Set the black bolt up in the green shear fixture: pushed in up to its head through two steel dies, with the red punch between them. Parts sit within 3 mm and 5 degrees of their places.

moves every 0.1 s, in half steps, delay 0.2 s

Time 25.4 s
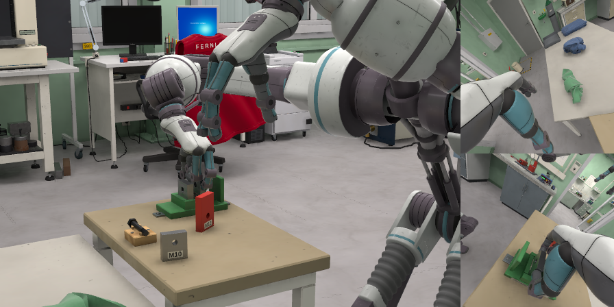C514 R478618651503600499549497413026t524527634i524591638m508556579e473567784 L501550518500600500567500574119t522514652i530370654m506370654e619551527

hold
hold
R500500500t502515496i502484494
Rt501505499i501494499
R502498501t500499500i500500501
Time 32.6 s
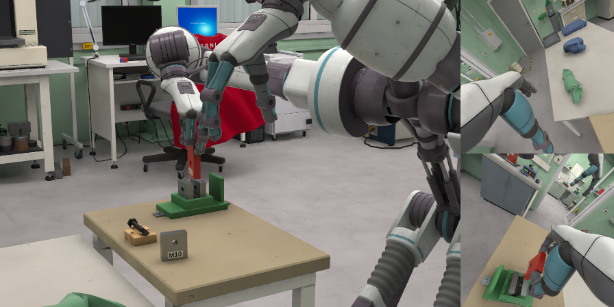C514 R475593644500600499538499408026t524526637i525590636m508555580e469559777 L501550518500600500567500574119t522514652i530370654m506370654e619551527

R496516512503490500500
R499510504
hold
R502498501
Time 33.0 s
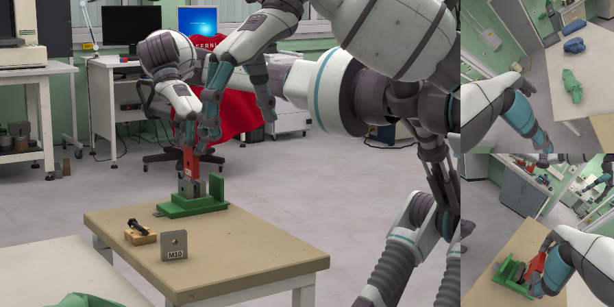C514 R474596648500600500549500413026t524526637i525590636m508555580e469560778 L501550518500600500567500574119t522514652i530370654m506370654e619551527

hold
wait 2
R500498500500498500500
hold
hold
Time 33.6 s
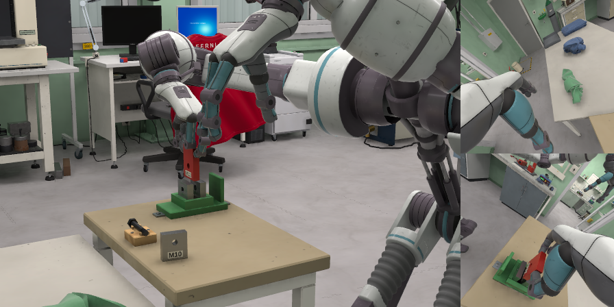C514 R474597648500600501550500413026t524526637i525590636m508555580e469560778 L501550518500600500567500574119t522514652i530370654m506370654e619551527

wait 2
R502498501
R502500504
R502504504500502500500
R500506503i503483494m500501499
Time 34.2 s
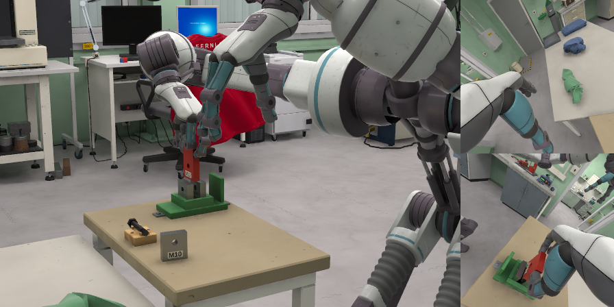C514 R474597648500600501550500413026t524526637i525590636m508555580e469560779 L501550518500600500567500574119t522514652i530370654m506370654e619551527

R502510501
R502514501
R502520501499500502500
R500524500
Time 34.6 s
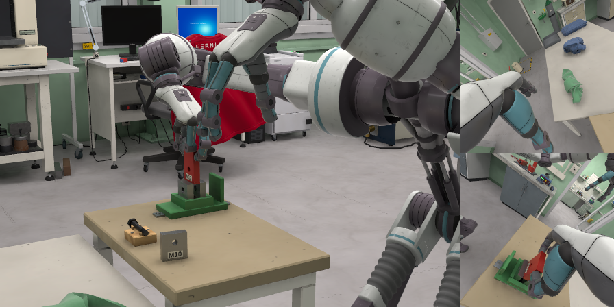C514 R474601649500600501549500413026t524526637i525590636m508556579e470561779 L501550518500600500567500574119t522514652i530370654m506370654e619551527

R500528500
R500532500
R502530501
R500524500
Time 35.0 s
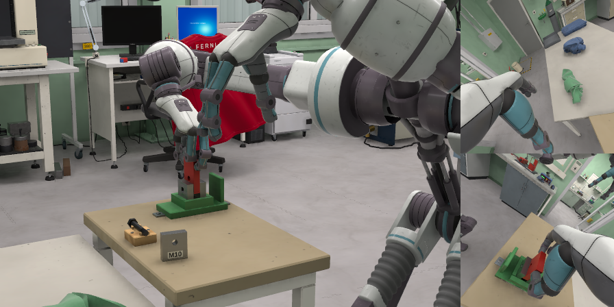C514 R474607649500600500549500413026t524526637i525590636m508556579e470563780 L501550518500600500567500574119t522514652i530370654m506370654e619551527

R500514500
R502506501
R502500501
hold
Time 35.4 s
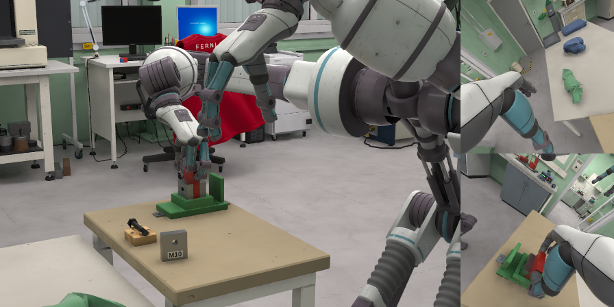C514 R474611649500600500549500413026t524526637i525590636m508556579e471564781 L501550518500600500567500574119t522514652i530370654m506370654e619551527

hold
R500500500t501510497i501491498
R500498500t500500501i500499500
Rt500500501i500501500
Rt499500502
Rt498500502i500500499
R500498500t498500503i500500499
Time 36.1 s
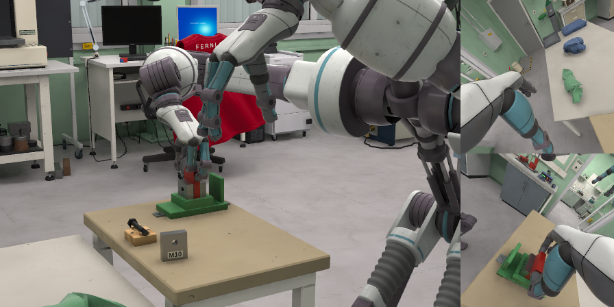C514 R474610649499600500549500413030t523524638i525592637m508556579e471564781 L501550518500600500567500574119t522514652i530370654m506370654e619551527

R498480499500502500500t498495509i499504502m500500501
R498460496500504500500t501492509i498508508m500499506
R496452492500512500500t500494505i498506507m500500507
R492456487500520500500t500498499i499501503m500500507
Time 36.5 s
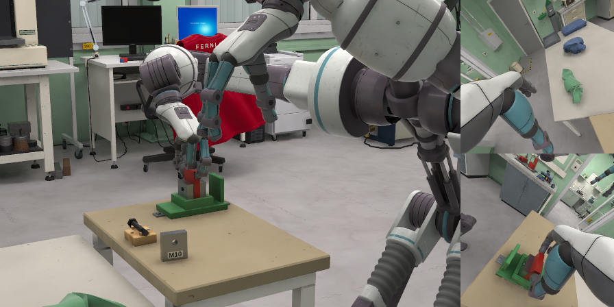C514 R474606649499600500548500412037t521519647i524597640m508556581e471563780 L501550518500600500567500574119t522514652i530370654m506370654e619551527

R487468478500528500500t500501496m500500507
R483480470500532500500t500502495m500499506
R478492463500536500500t501502496m500499505e488494483
R474496461498538499500
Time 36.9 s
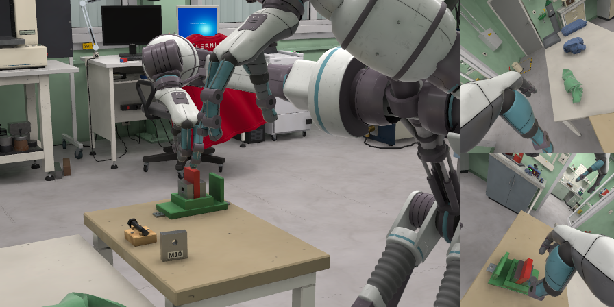C514 R471599643500600501527501404037t522519643i523598643m508555591e469560778 L501550518500600500567500574119t522514652i530370654m506370654e619551527

R474502458497538500500
R474502458499538502500
R474504458499538502500
R474502455499538502500
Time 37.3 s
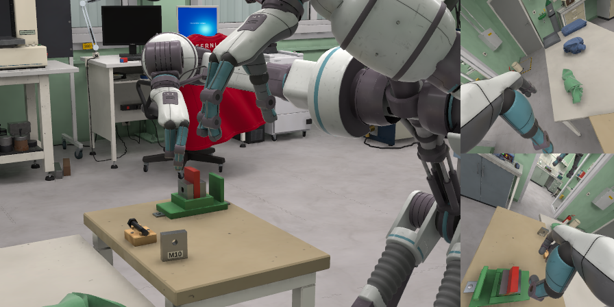C514 R466599636501600501503500400036t523519642i523598643m508554593e467558773 L501550518500600500567500574119t522514652i530370654m506370654e619551527

R474502455499538502500
R472504457499538502500
R472504457499540502500
R472502457499540502500
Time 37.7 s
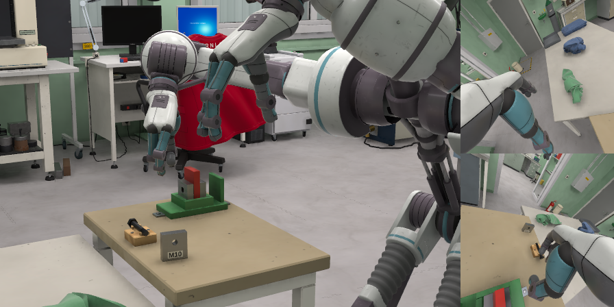C514 R459600625501600500472500404036t523519642i523598643m508554593e463552766 L501550518500600500567500574119t522514652i530370654m506370654e619551527

R474504458500538503500e482480451
R474504458500538503500
R476508459500538503500
R477510460499538502500
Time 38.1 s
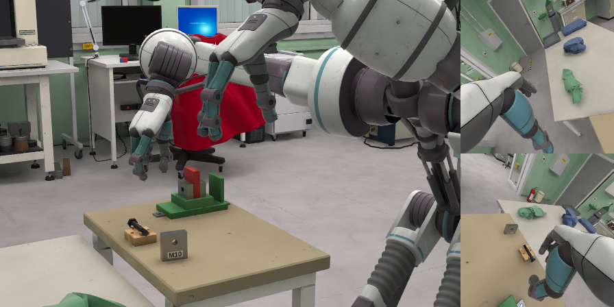C514 R454600617501600500449501414036t523519642i523598643m508554593e459547755 L501550518500600500567500574119t522514652i530370654m506370654e620551527

R481516466499538502500
R482520471500538503500
R484526475500538503500
R487530478500534503500
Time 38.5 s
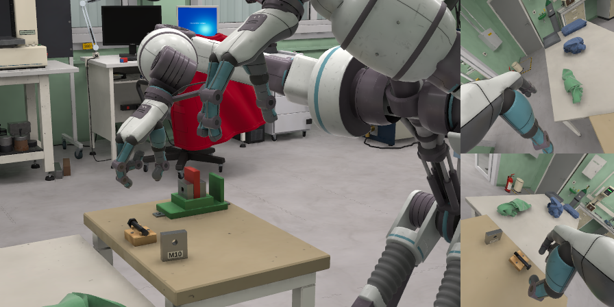C514 R449603609500600500424500434036t523519642i523598643m508554593e457542744 L501550518500600500567500574119t522514652i530370654m506370654e619551527

R489538482502528501500
R492544487500520500500e492508464
R493542492500512500500e493514480
R496536495500506500500e495512484
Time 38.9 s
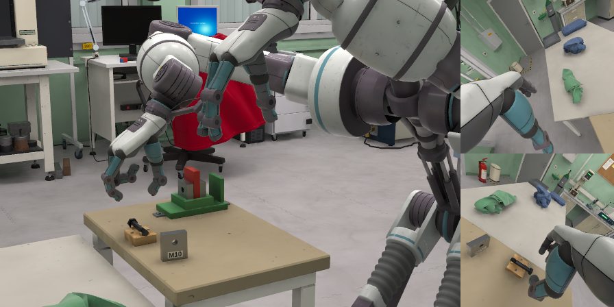C514 R447612606501600500414500450036t523519642i523598643m508554593e455541734 L501550518500600500567500574119t522514652i530370654m506370654e619551527

R498524499
R500514500
hold
R500502500
